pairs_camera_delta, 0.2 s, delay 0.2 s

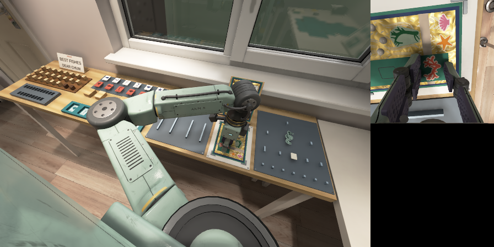R 163 83 613, 0 64 77, -43 69 -58, 35. Base. Camera 549, 0 -64 -77

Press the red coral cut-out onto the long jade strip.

position x=+0 y=-4 z=-3 | base forward=+0 left=+0 turn_left=+0.0
